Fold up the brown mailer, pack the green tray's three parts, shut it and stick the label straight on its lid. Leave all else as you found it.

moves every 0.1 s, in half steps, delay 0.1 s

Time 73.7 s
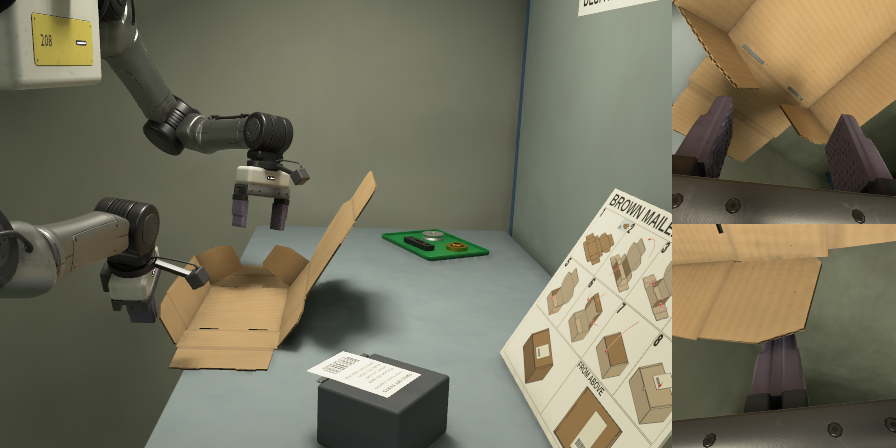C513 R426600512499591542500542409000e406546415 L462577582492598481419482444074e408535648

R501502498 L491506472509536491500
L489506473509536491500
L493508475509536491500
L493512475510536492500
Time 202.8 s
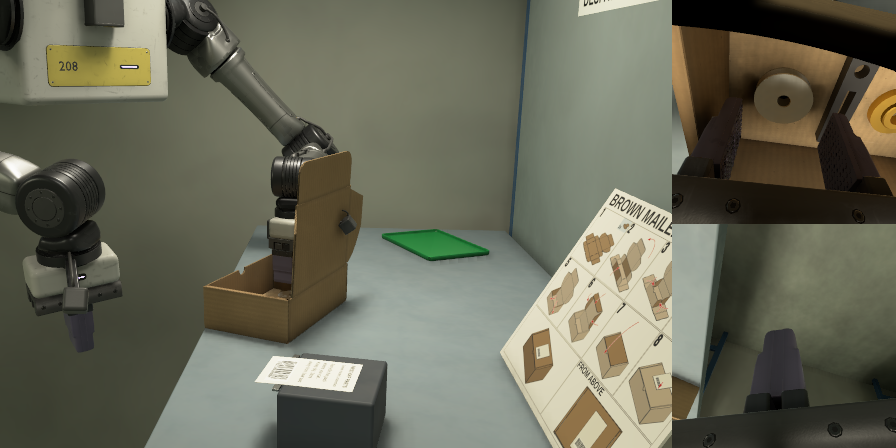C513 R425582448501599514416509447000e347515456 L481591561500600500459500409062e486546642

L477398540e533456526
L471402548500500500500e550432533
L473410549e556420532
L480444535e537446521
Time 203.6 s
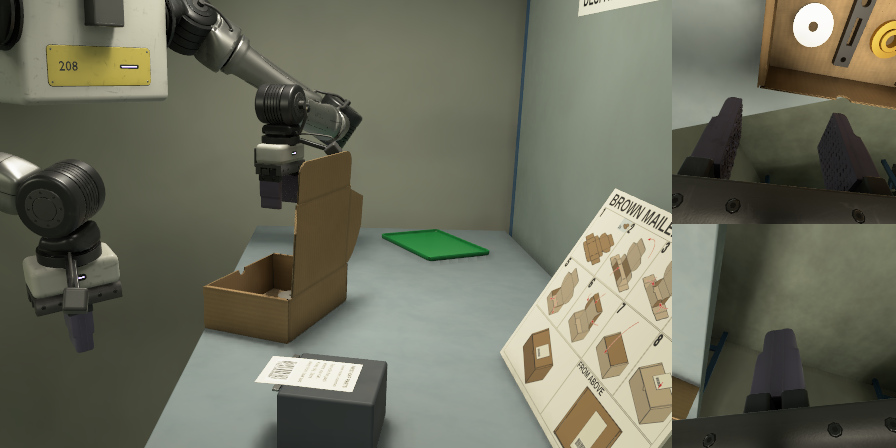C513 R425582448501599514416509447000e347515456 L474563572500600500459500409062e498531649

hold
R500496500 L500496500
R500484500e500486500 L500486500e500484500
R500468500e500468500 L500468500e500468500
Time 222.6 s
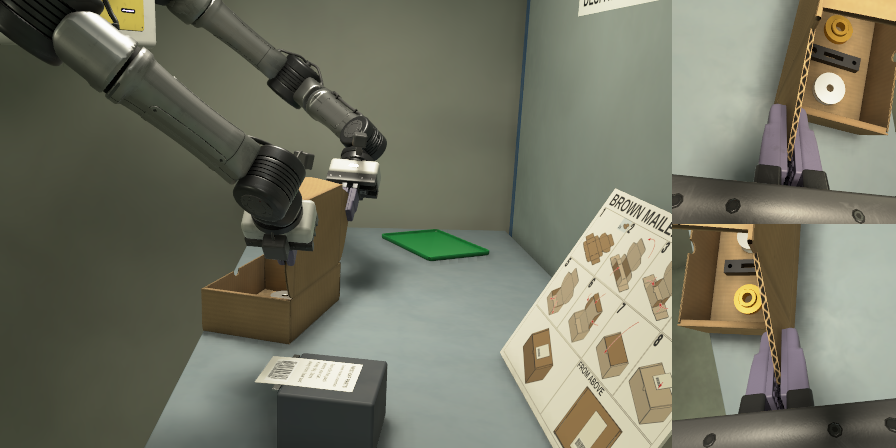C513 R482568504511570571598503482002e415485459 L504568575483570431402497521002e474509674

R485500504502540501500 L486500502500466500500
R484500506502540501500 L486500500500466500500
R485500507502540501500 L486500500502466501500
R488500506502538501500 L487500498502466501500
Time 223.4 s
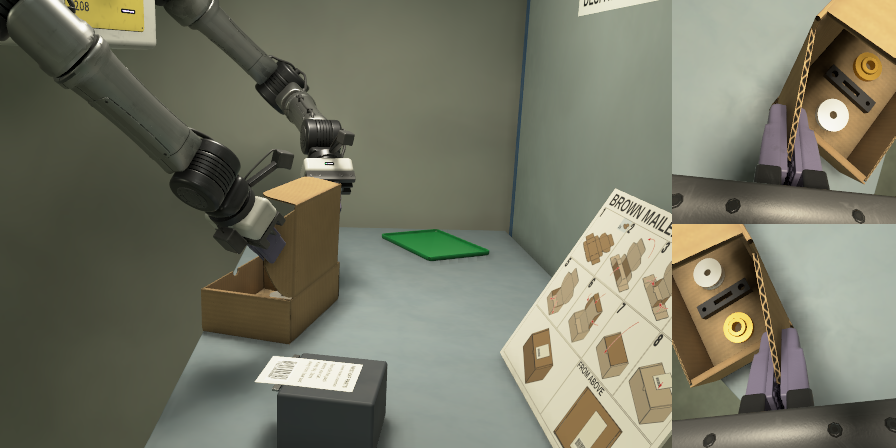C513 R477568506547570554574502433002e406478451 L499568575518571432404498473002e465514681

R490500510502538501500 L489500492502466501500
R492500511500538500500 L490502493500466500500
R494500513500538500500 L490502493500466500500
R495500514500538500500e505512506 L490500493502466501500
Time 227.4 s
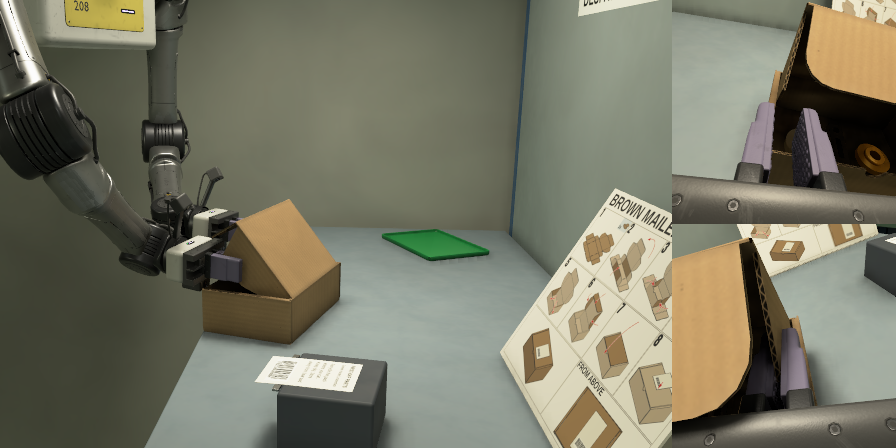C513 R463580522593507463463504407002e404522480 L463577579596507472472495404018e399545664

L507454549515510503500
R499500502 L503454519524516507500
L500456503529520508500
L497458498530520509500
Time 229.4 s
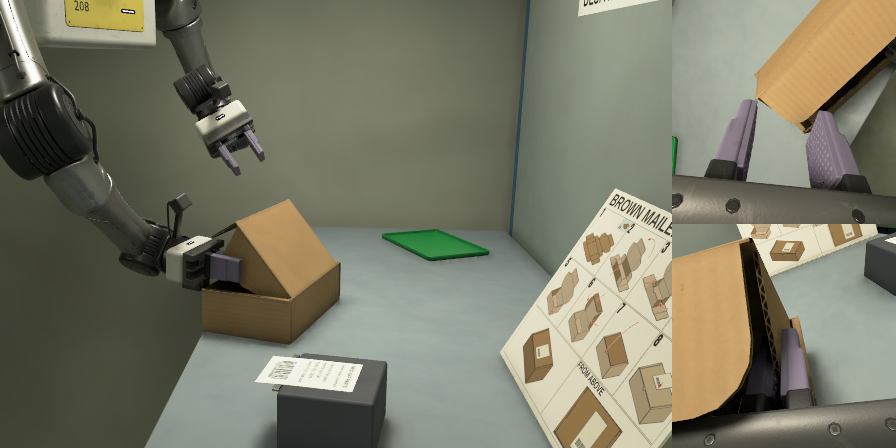C513 R463580522593507463463504407002e404522481 L460544571556572458417549473046e433540668

L495496458530520509500e548502421
L497494459530522509500
L494494459532522510500
L494496459530520509500
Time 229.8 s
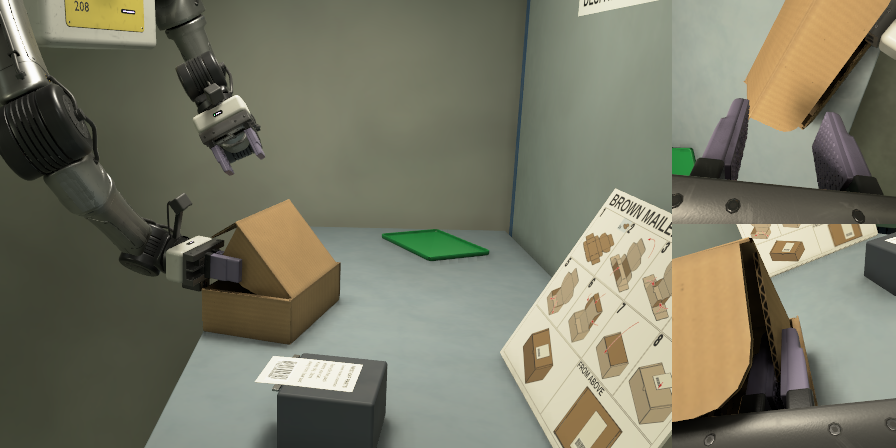C513 R463580522593507463463504407002e404523480 L459543562545583468412547497052e442540652

L497500459530520509500
L497508462530520509500
L499514463530520509500
L503530461526518508500
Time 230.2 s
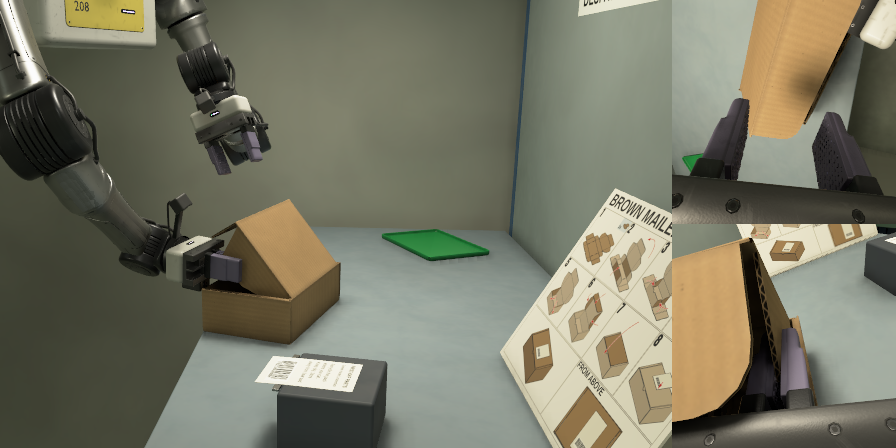C513 R463580522593507463463504407002e404522480 L458544554536591481410540520052e449539637

L511552456517512504500
L515564461509506501500
L514558476
L516548491
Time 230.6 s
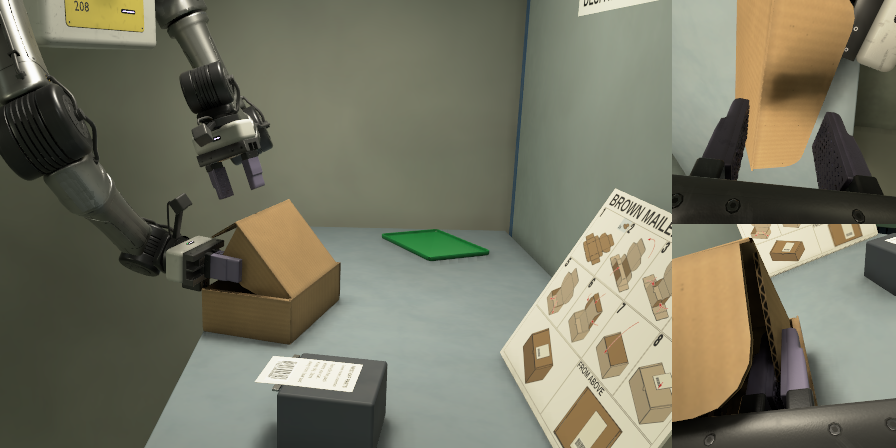C513 R463580522593507463463504407002e404522480 L460554545532594489411534531052e450537628

L517546497
L511536498
L504518498
hold
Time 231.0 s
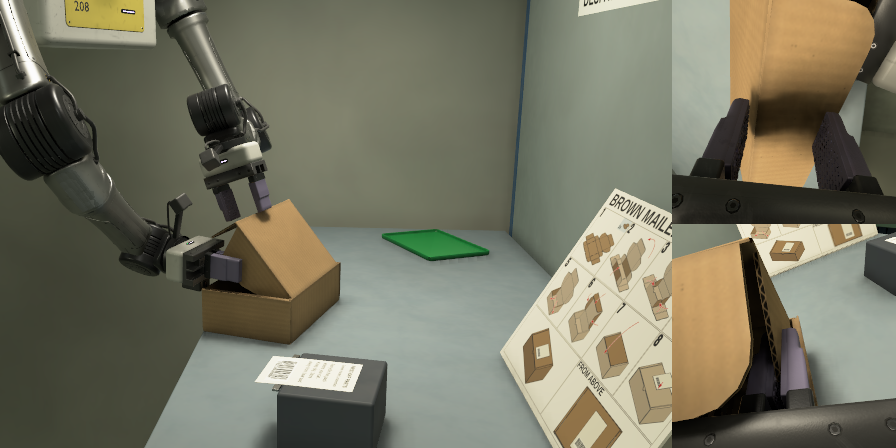C513 R463580522593507463463504407002e404522480 L463563544533594489411534531052e450538629

hold
R500500500501500498516
hold
hold
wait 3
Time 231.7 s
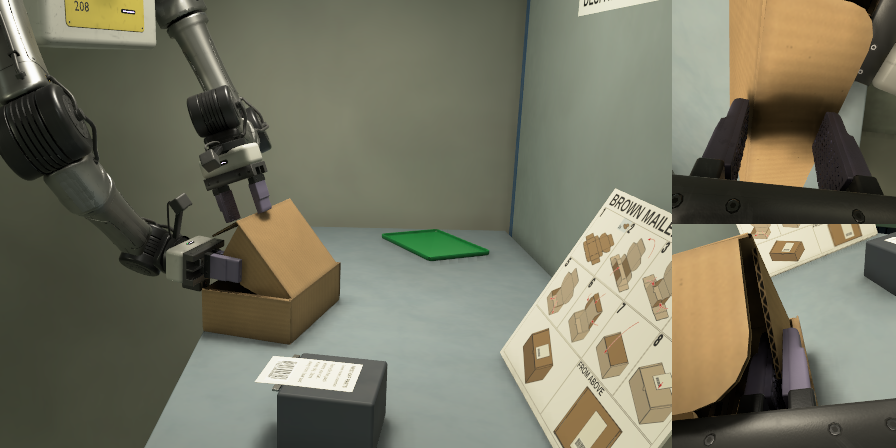C513 R463580522593507463462505407008e404523480 L463563544533594489411535531052e450538629

R499500502500500500500 L500500500
hold
R493500503e488506499
R464498514e461518497
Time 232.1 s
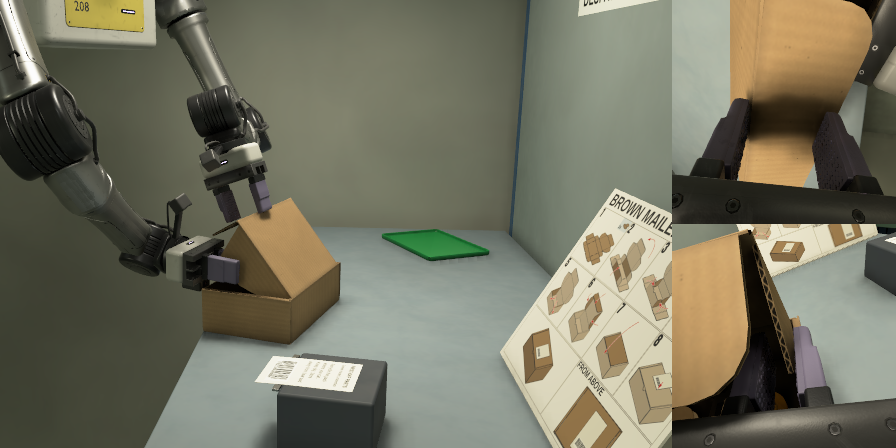C513 R463580522593506463463505407018e404523481 L463563544533594489411535531052e450538629

R430496527e435530496
R409494536e425536499
R413494527e421532498
R425496485
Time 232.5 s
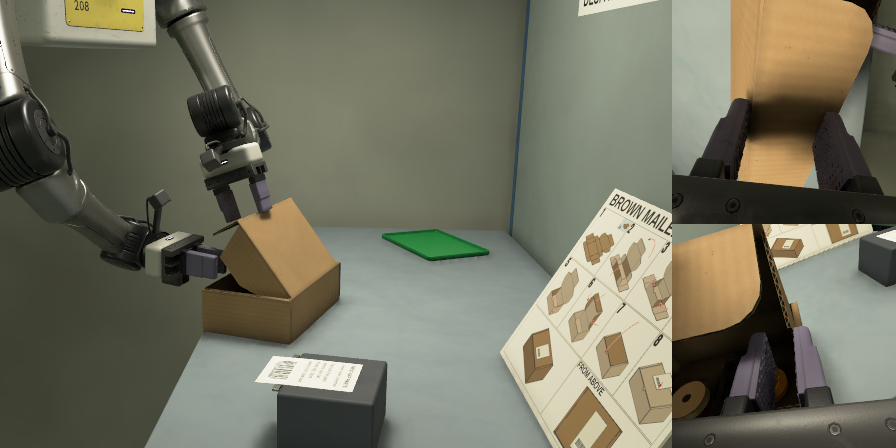C513 R451579527593507463462505407018e393528480 L463563544533594489411535531053e450538629

R440498439
R454490409
R462478408e460452431
R478458416e470442431
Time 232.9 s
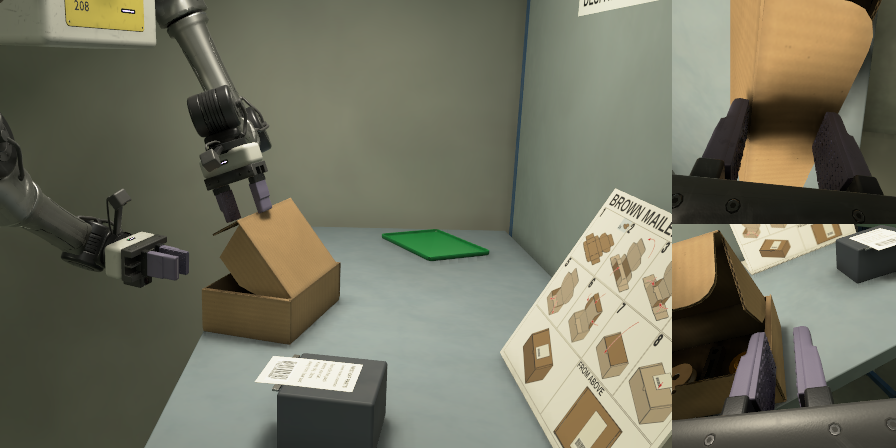C513 R438578518593507463463505407018e380526472 L463563544533594489411535531052e450537629

R496442429e479440436
R504456456
hold
hold
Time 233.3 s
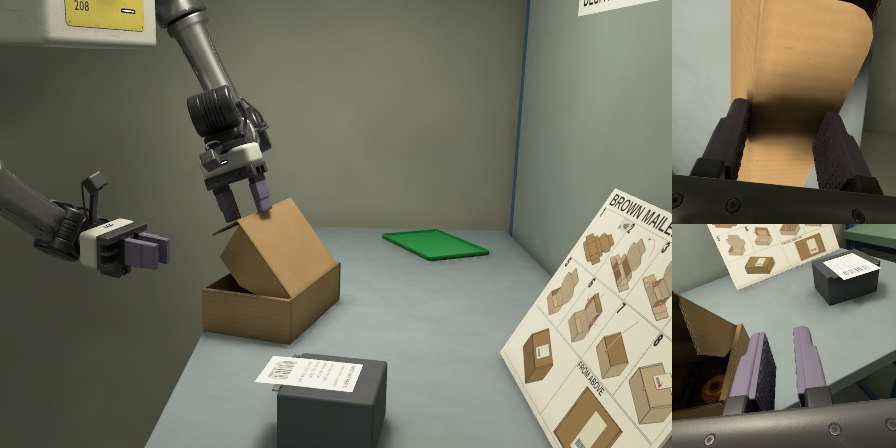C513 R436569503593507463463505407018e375515459 L463563544533594489411535531052e450537629

hold
R519502484491510509482
R538506466482518519500
R550508457478524524500
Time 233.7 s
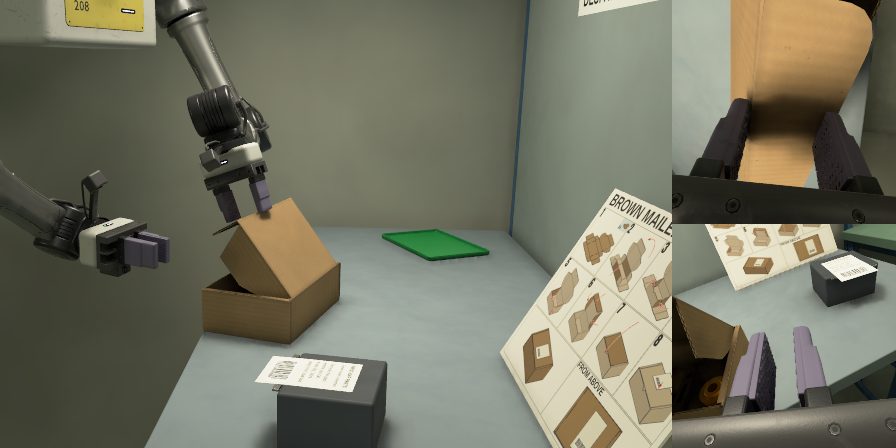C513 R437569503592508461460502408018e375515459 L463563544533594489411535531053e450537629

R545510456480524525500e529496503
R541514455484524526500e532496503
R541516455488524528500e531496505
R537520458488524531500e527498507
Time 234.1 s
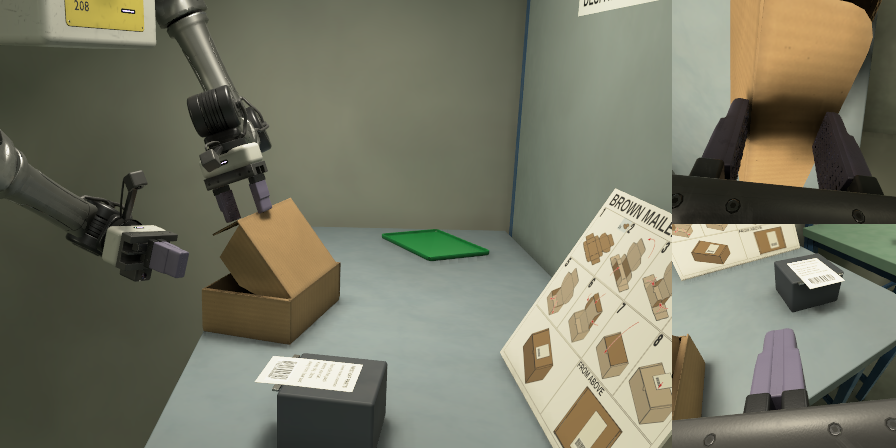C513 R446571493582516444447482417000e381514460 L463563544533594489411535531052e450538629

R534522458490522532500e529498508
R530518460494522533500
R529510462497522532500
R525506464500520532500
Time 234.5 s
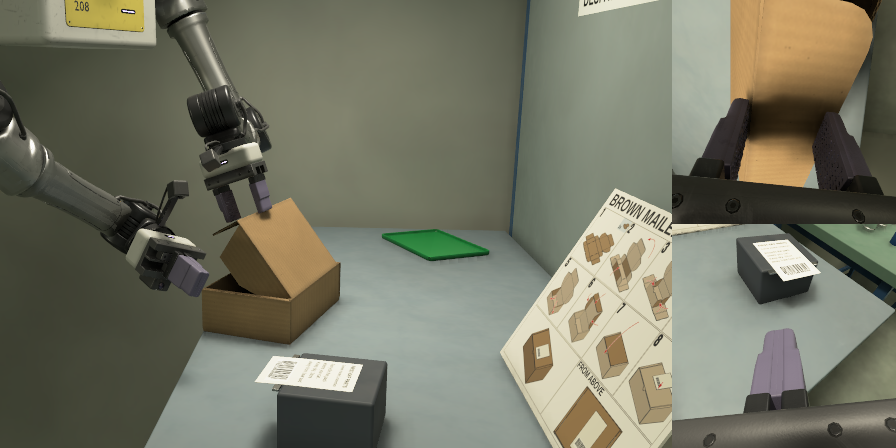C513 R454575484566529431441464428000e386514461 L463563544533594489411535531052e450538629

R524506466503520534500
R520504468506518533500
R519506472509518533500
R514510476513516534500e526486501
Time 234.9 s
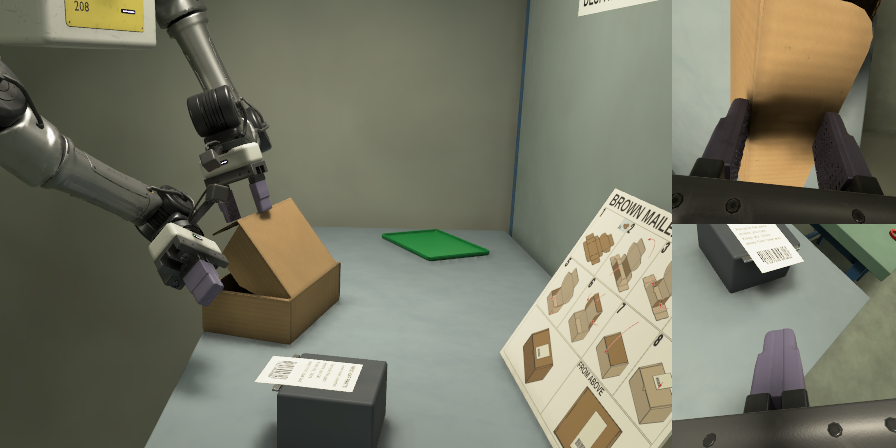C513 R459576477547543423441451436000e391512461 L463563544533594489411535531052e450538629

R515514481516514533500e526486501
R513516485519512533500e522490503
R510522490522512532500e519494504
R508522496524510529500
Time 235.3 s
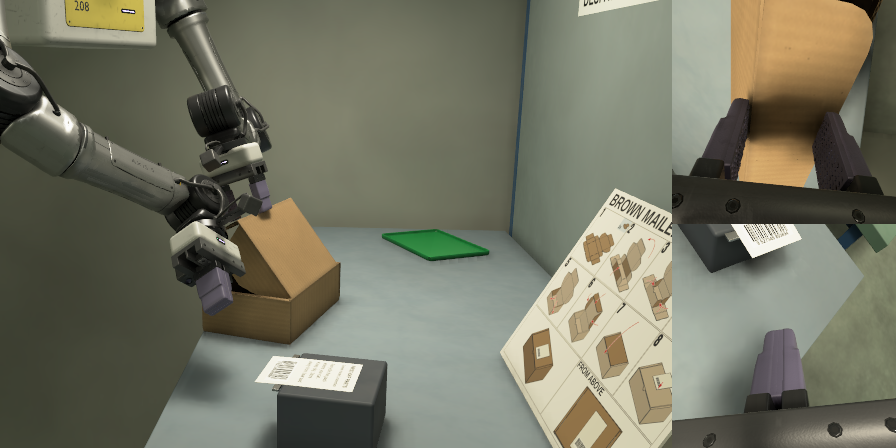C513 R462579473527560425447444436000e396509462 L463563544533594489411535531053e450538629

R508526499528510527500
R509528504529508525500
R510528507531506522500
R511526512532502520500
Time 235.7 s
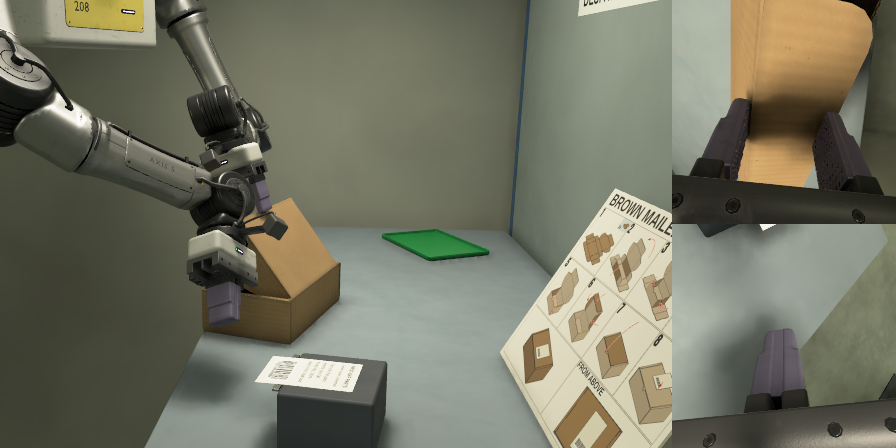C513 R464584472509577437453447429000e399509463 L463563544533594489411535531052e450538629

R510524514536502518500
R512522518536502515500
R512520521537500514500
R513514524538498509500
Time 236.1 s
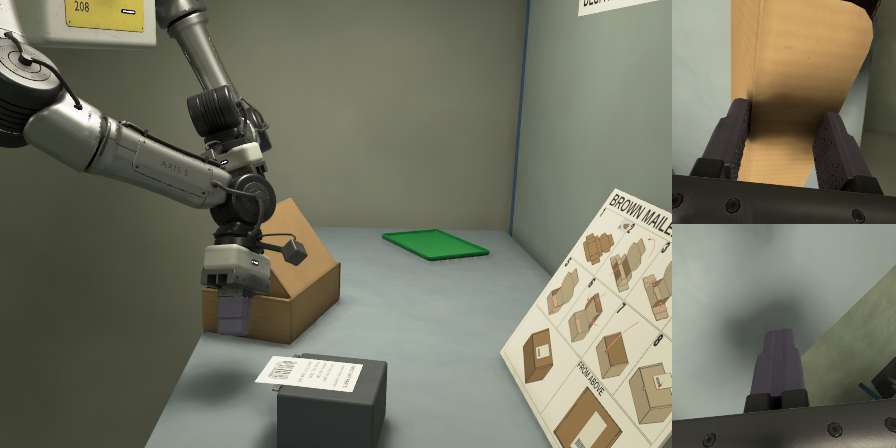C513 R466589475497591458458460418000e401510465 L463563544533594489411535531052e450538629

R514504525539500507500
R516496526538500505500
R519490528539498503500e506492499
R519486528540496499500
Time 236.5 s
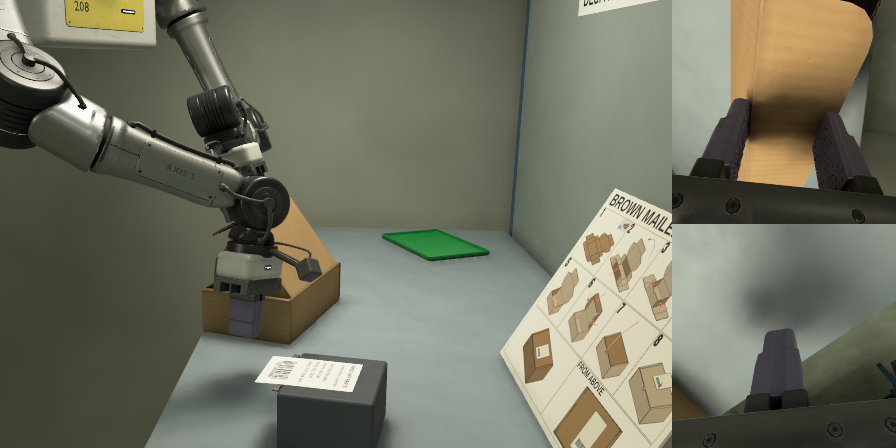C513 R469591480491598483460481410000e403510466 L463563544533594489411535531052e450538629

R522484528538498497500
R521484529538498495500
R524482529539498493500
R524480529538498490500
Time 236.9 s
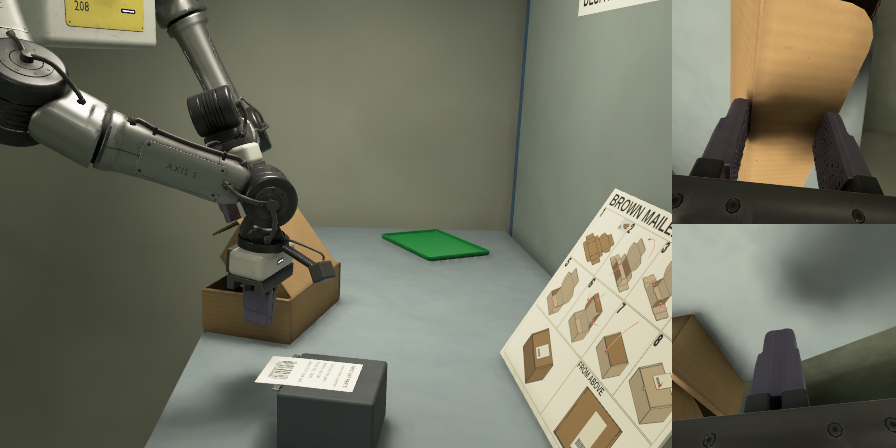C513 R474587486493599511462508408000e403509466 L463563544533594489411535531052e450538629

R527480528538498487500
R528480527536498486500
R528478522536500486500
R528480522536500484500
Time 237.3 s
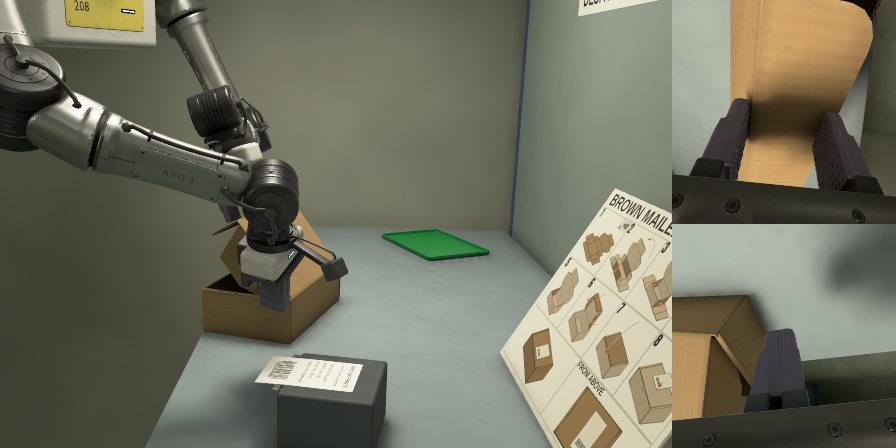C513 R479583492501593537465535413000e403511467 L463563544533594489411535531052e450538629

R528482519535502481500
R529484518534502480500
R529484515532504478500
R531486512530504477500
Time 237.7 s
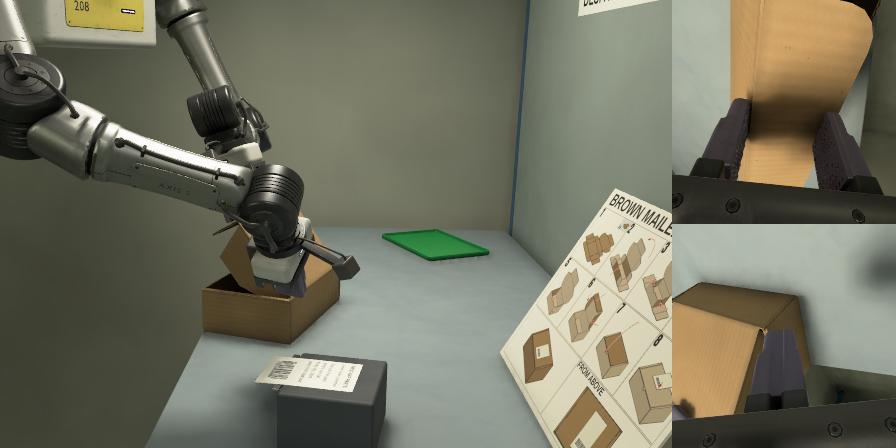C513 R485579496513580559471560425000e403514470 L463563544533594489411535531052e450538629

R528488509528504478500
R518492505518504485500
R506498502507502493500
hold
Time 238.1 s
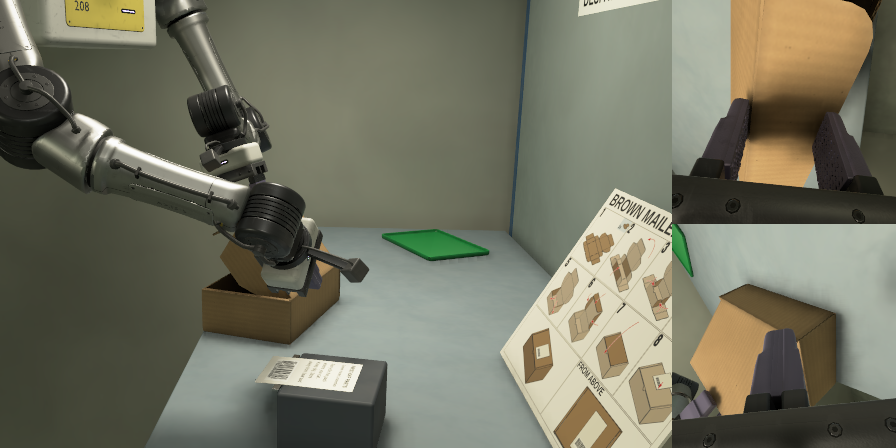C513 R491577498525565572479576439000e404518474 L463563544533594489411535531053e450538629

hold
R504522522
R508546545
R511560561
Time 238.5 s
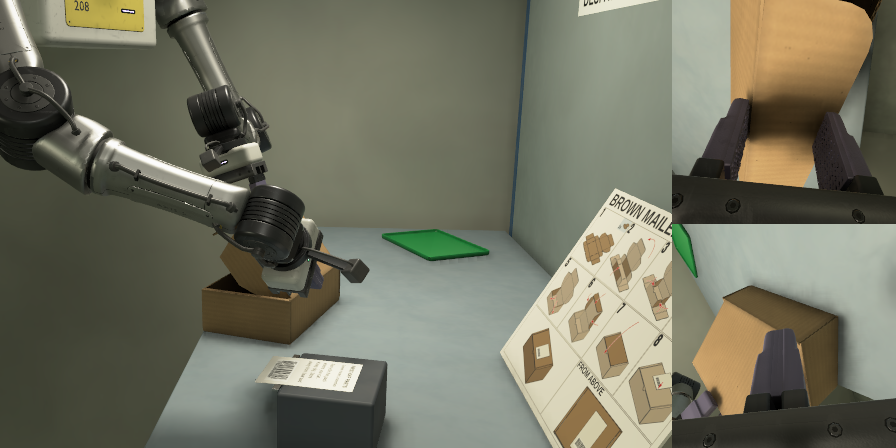C513 R491578498526564572479577439000e404518476 L463563544533594489411535531052e450538629

R509560560
R509556557499502502500
R507554556
R503550551
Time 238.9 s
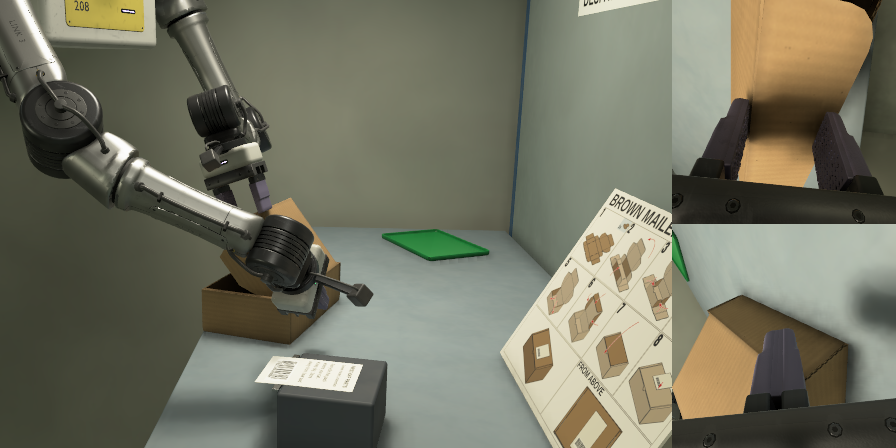C513 R493590511525564572479577440000e410523487 L463563544533594489411535531052e450538629

R496542544
R483528532e489512509
R474514523e470514487 L500504500
R478504511e474510484 L503520500
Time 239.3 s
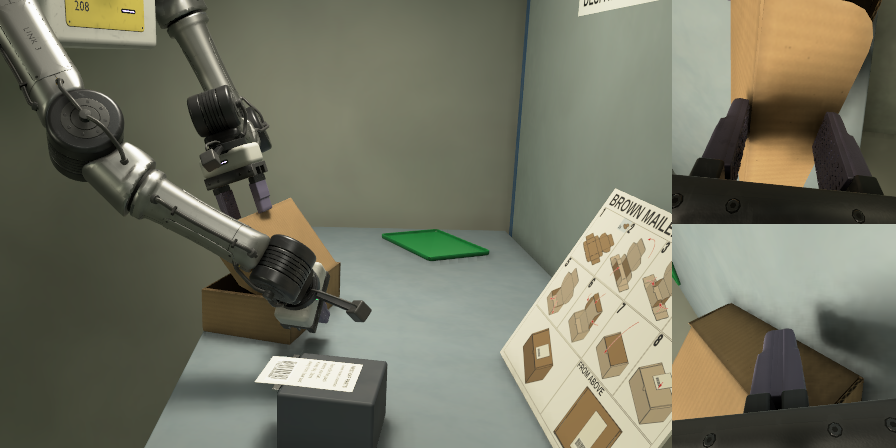C513 R493599520525564572478577439000e412525494 L463563544533594489411535531052e450538629

L507536500
R498502503 L510538500
L511532498
L511528498
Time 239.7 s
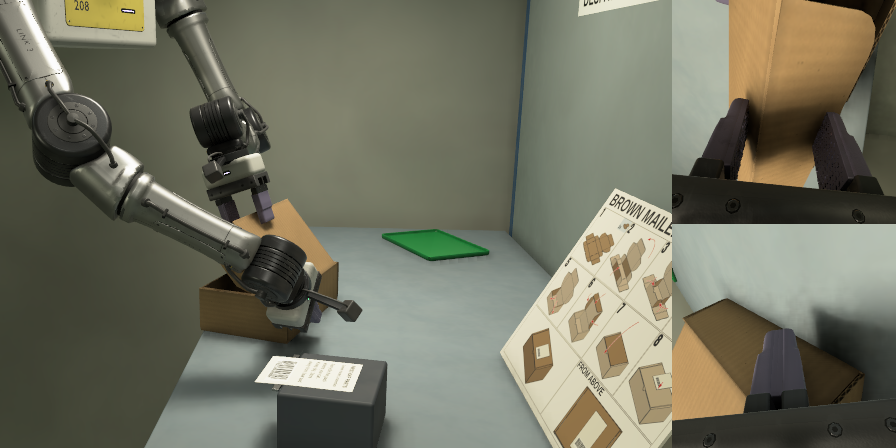C513 R490599521525565572478576439000e409526492 L464568544533594489411535531052e449538630

L508526499
L502526501
L493526503
L489528505
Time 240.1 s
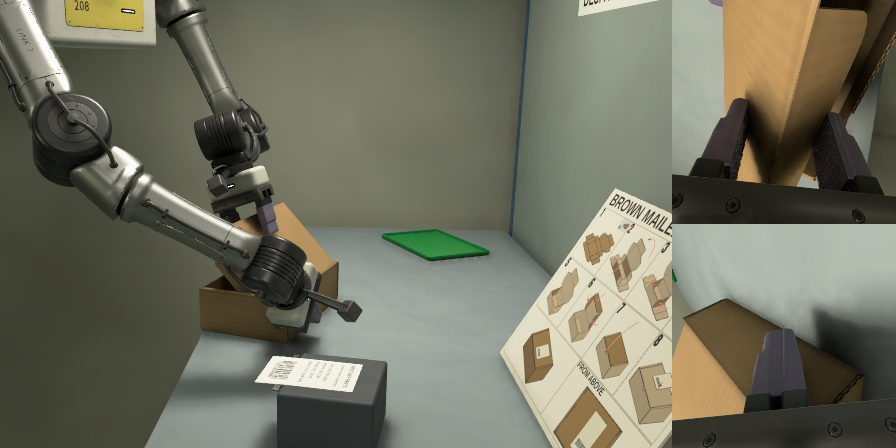C513 R490599521525565572478576439000e409526492 L466573544533594489411535531053e448538630

L489528505
L492526504
L495522504
L496518502
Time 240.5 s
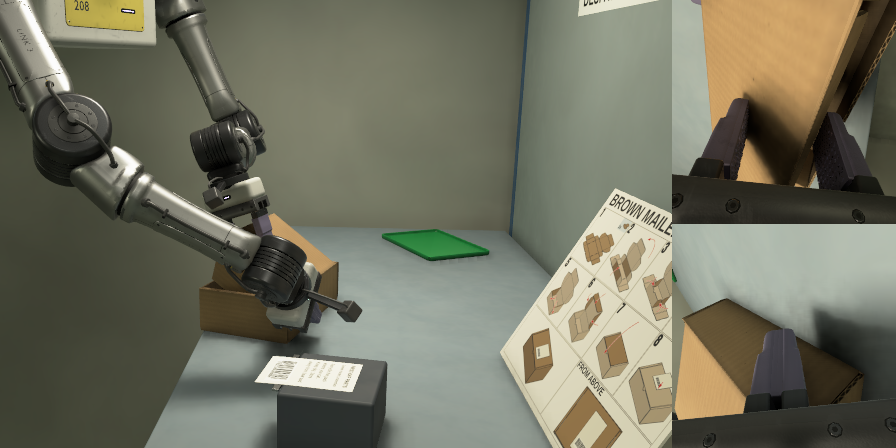C513 R490599521525565572478576439000e409526492 L464578544533594489412535531053e446539631

L496516502500500503500
L496518502
L493518503500500503500
L492518504504500515500
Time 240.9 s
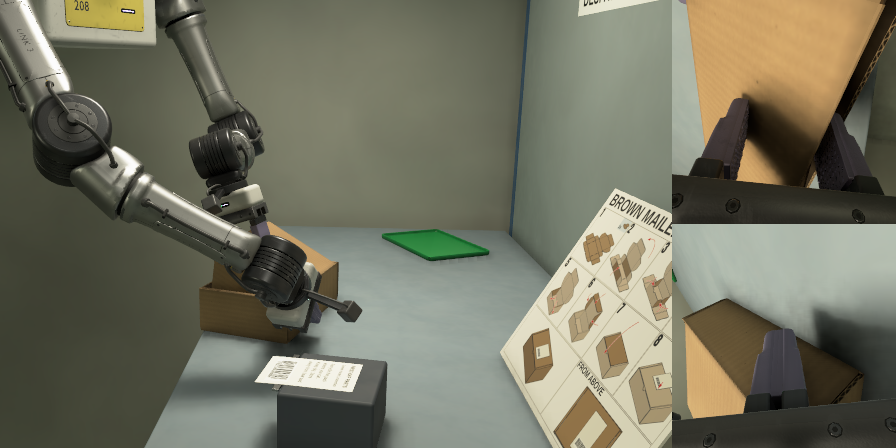C513 R490599521525565572478576439000e409526492 L463581544533594489411534531053e446540632

L489514505511500530500
L492512504514500536500
L493514503513500538500
L493514503513500538500
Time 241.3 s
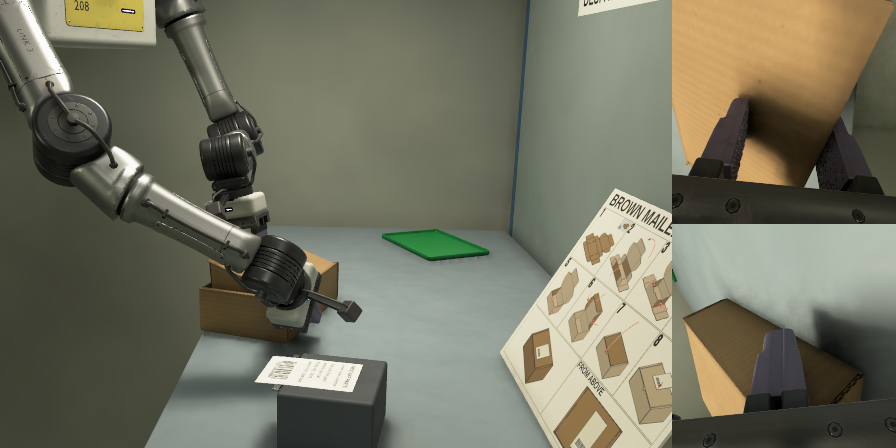C513 R490599521525565572478576439000e409526492 L462583545517598494407518533053e446539629

L496516502512500535500
L499518502509500528500
L499520502507500522500
L500520500
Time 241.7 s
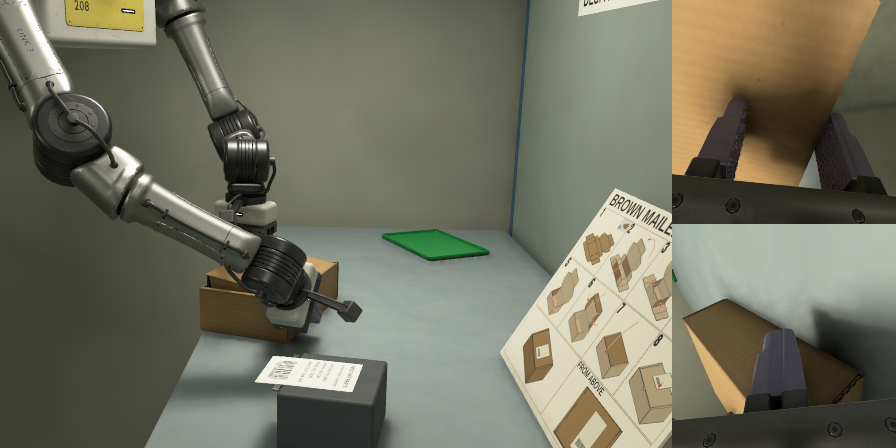C513 R490599521525565572478576439000e409526492 L461586545496600501406496534056e447538625

L502516501503498507500
L502512501
L502510501
hold
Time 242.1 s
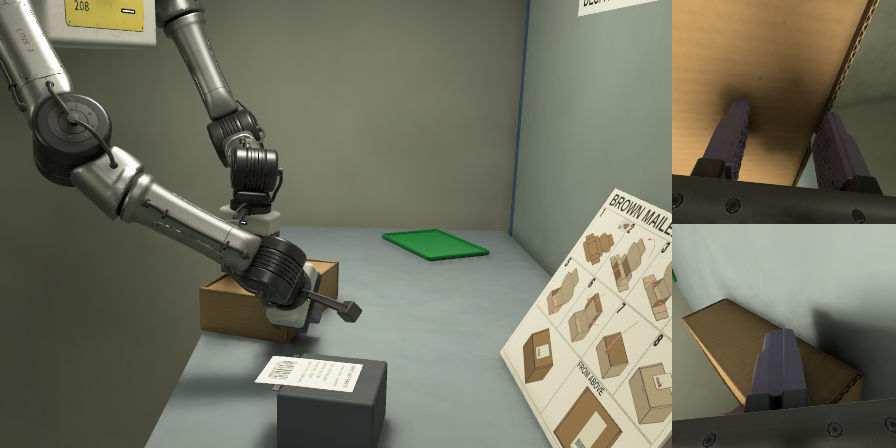C513 R490599521525565572478576439000e409526492 L461589545490599503406489533052e446538623

hold
L502508501
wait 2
R502472470 L505470506500500500460
R502442438 L515434513500500500460
R490420417 L535418527500500500460
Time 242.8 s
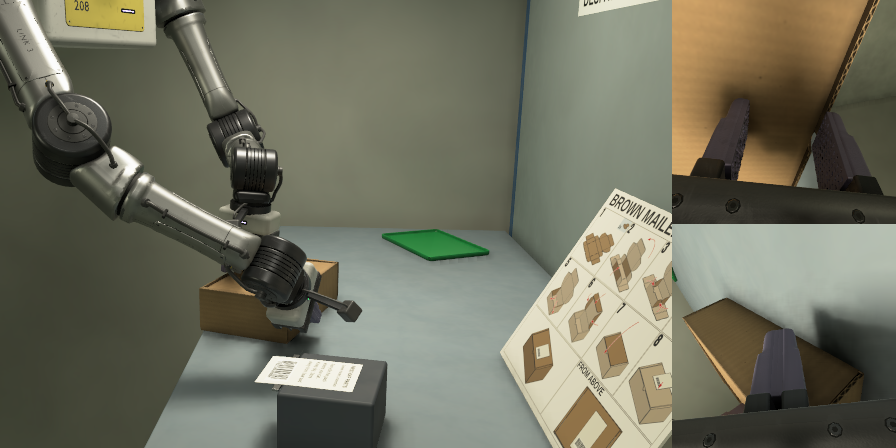C513 R490598520525564572478577439000e408526491 L461587546490599504406490533052e447538624

R471418423 L549432542
R448424435 L561450560502500501460
R433430446e418472418 L561464560502500501465
R417442462e405472424 L543480540500500500500
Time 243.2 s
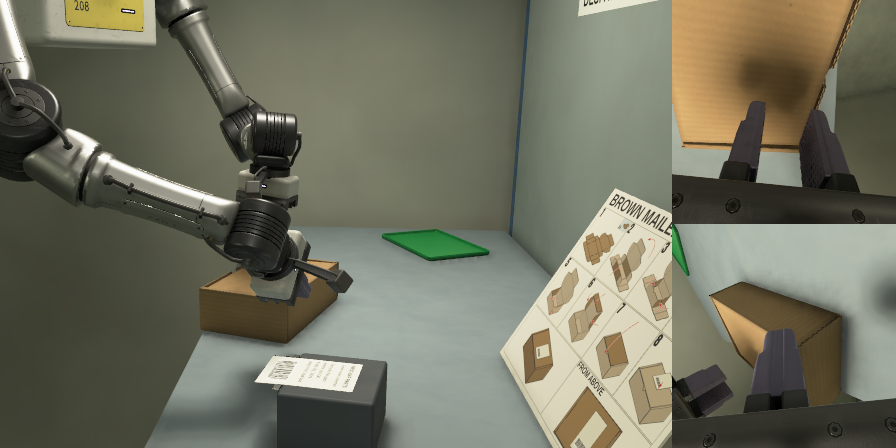C513 R485581505526565572478576439000e397521474 L470573554490599503406490533026e454535631

R400454476
R386466489 L497500500
R394468492
R435478496
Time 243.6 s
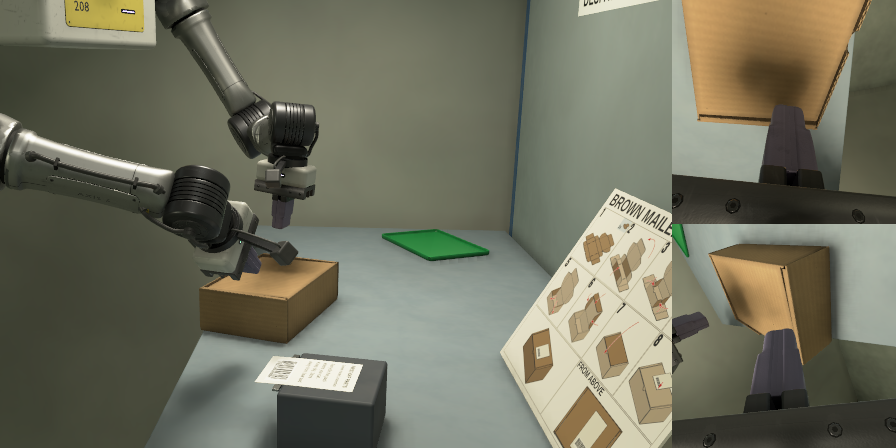C513 R465571499526565572478576439000e376516460 L475570559490599503406489533000e456534635

hold
R499500502503500500500
L502500501
hold
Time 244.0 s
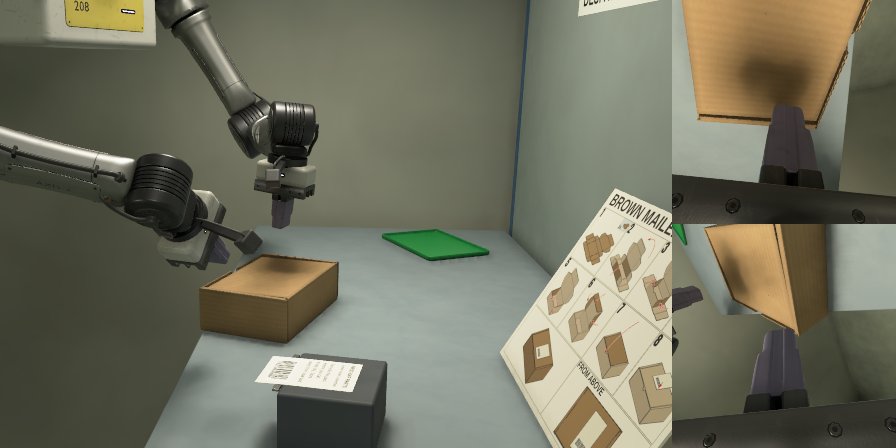C513 R457568498526564572478577439000e368513457 L475570559490599503406490533000e456534635

hold
hold
R497524481484500501535
R493546461467502502500
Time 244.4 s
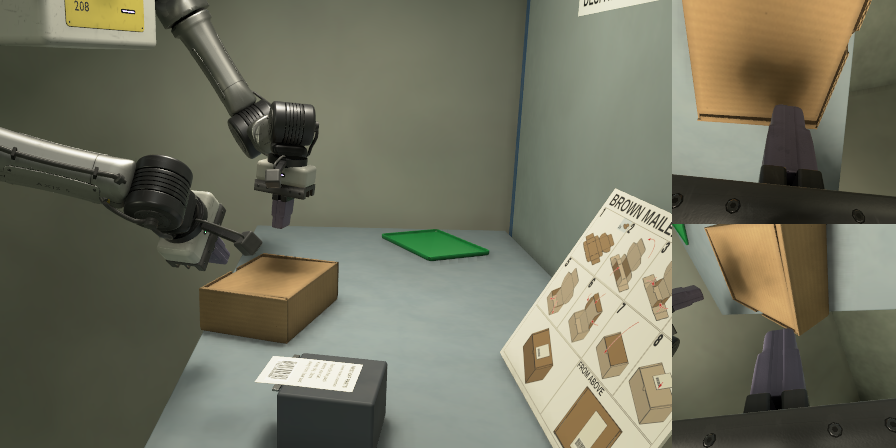C513 R457568498526564572478577440000e368513457 L475570559490599503406490533000e456534635

R492554448460502501500
R492552448460502501500
R495548445461504500500
R496544443461504500500
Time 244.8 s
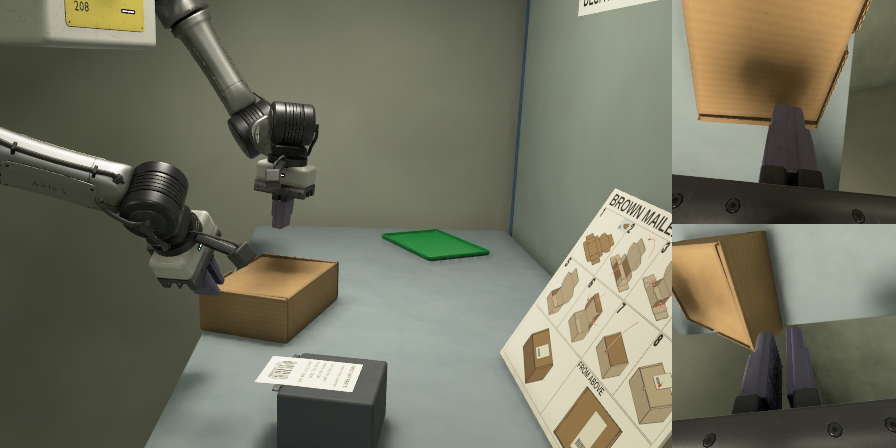C513 R455578489525580554477559423012e368512456 L475570559490599503406490533000e456534635

R494540442461502500500
R495536441460502499500
R496532439461502497500
R497526437460502494500
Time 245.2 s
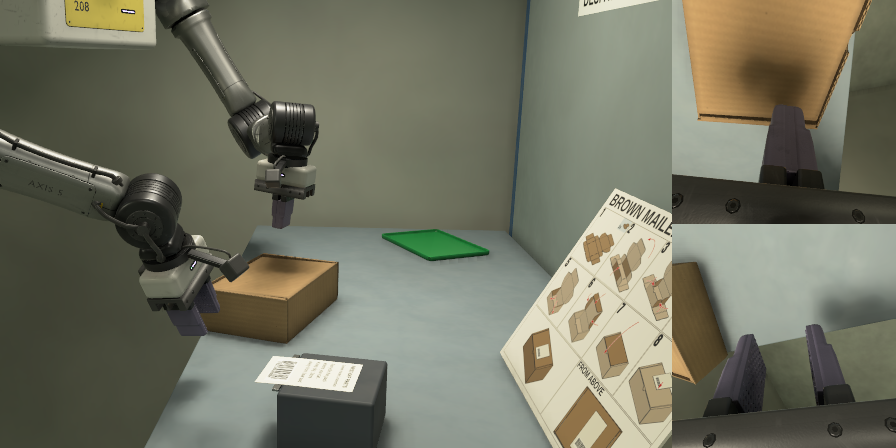C513 R454587478527592529475536410035e368511455 L475570559490599503406490533000e456534635

R499520438460500494500
R499516438460500494500
R501512440462500495500
R500510441461498493500
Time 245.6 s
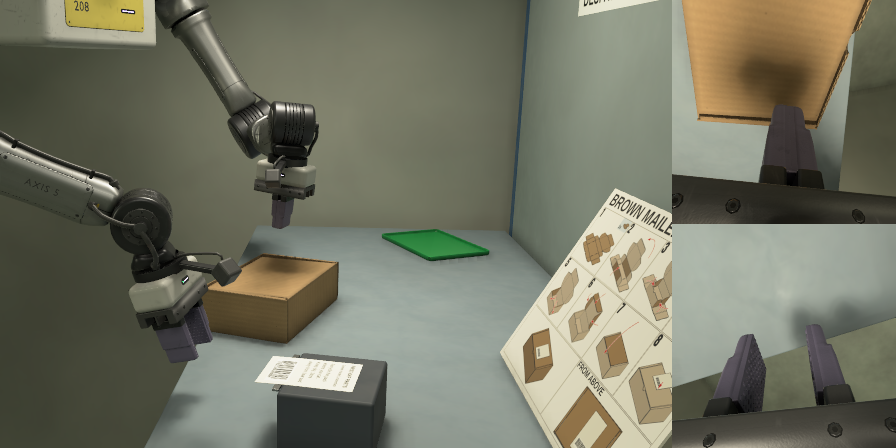C513 R454592465530595503476510404035e368510455 L475570559490599503406490533000e456534635

R503506443461496493500e500500500
R503500443461496493500
R506494443462496491500
R505492447464496489500
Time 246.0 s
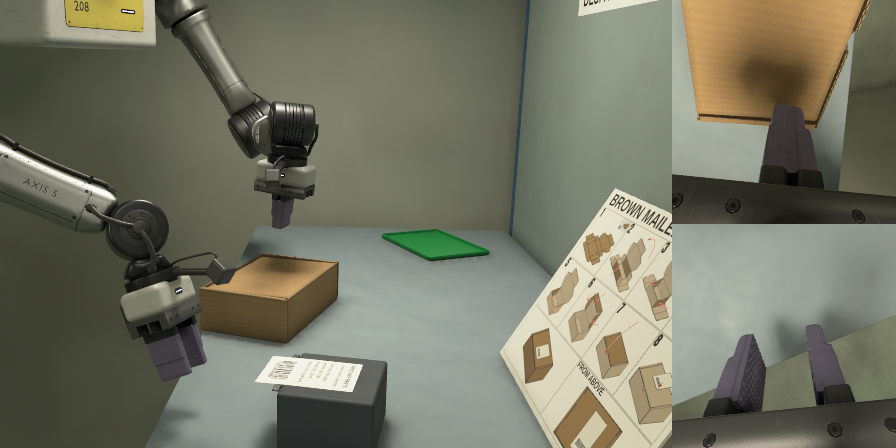C513 R454593452535591478478485404035e367511455 L475570559490599503406490533000e456534635

R506490453462494488500
R508486457461492490500
R510482458464490489500
R510478461464490489500
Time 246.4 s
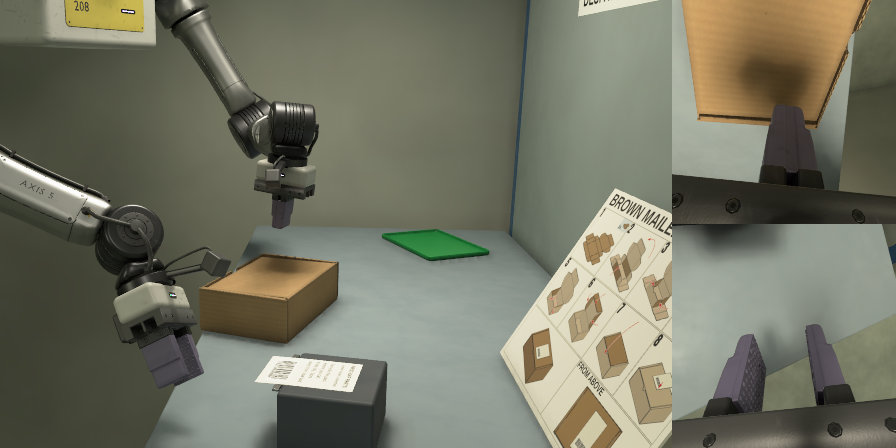C513 R456591442543579457480461410035e366512456 L475570559490599503406490533000e456534635

R511476466464490489500
R512474472465488488500
R513474478465486488500
R512472479466484489500
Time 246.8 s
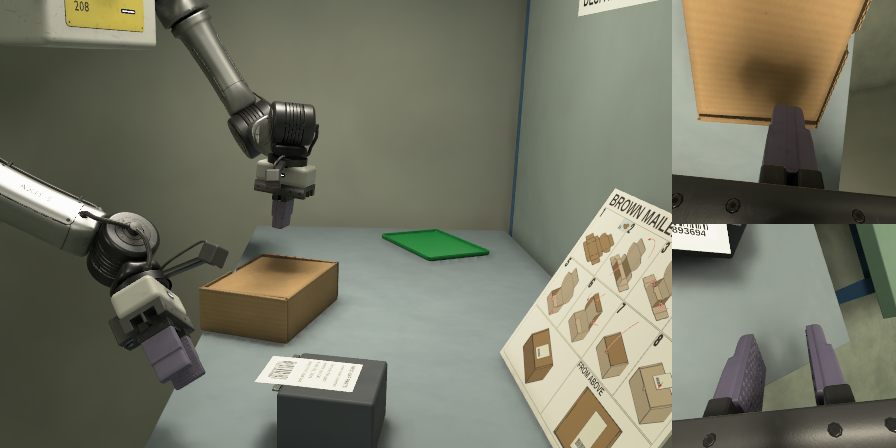C513 R458586435552562442483441421035e364514457 L475570559490599503406490533000e456534635

R515472486466482489500
R514472490466482489500
R513472499468480490500e497500500
R513472502467480492500e498498499
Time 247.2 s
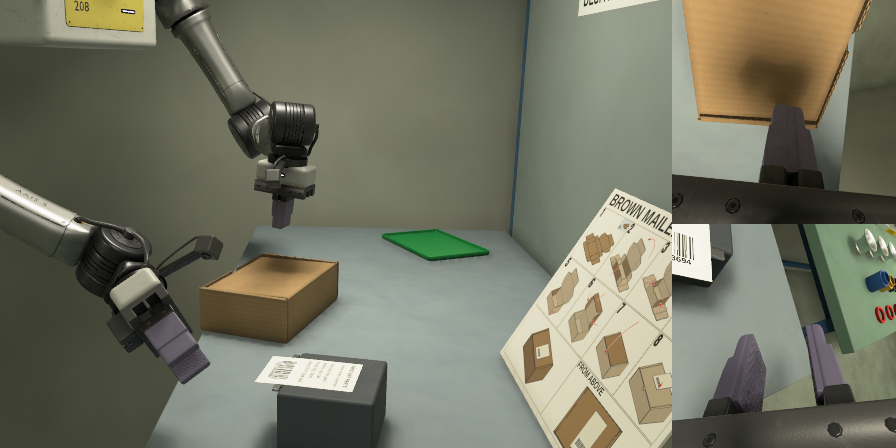C513 R461580432564543436486425436035e363515459 L475570559490599503406490533000e456534635

R514472505467478492500
R514478512470476491500
R512478518471476492500
R512480521470476494500
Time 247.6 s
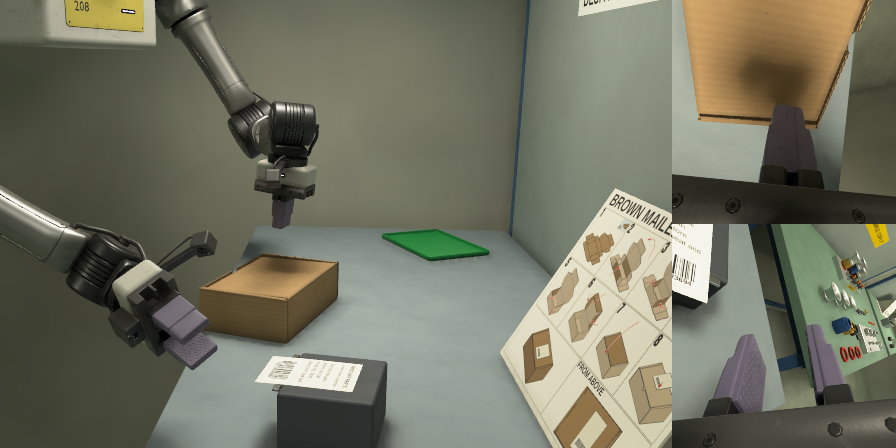C513 R463575433576524440491413452035e362515458 L475570559490599503406490533000e456534635

R511482522472474495500
R508486527472472495500
R507490532472472498500
R506492536472472498500
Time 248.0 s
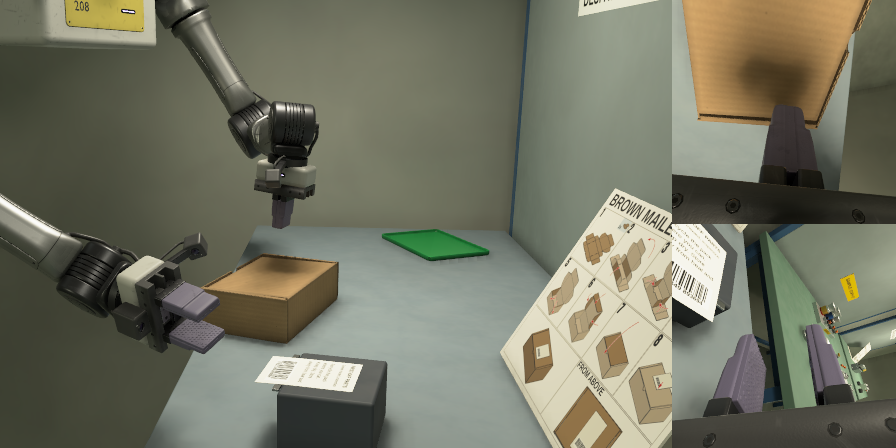C513 R466571438587510451494405470035e362515458 L475570559490599503406490533000e456534635

R505496538474472499500
R501500537473472501500
R499504540474472502500
R499506540476472503500
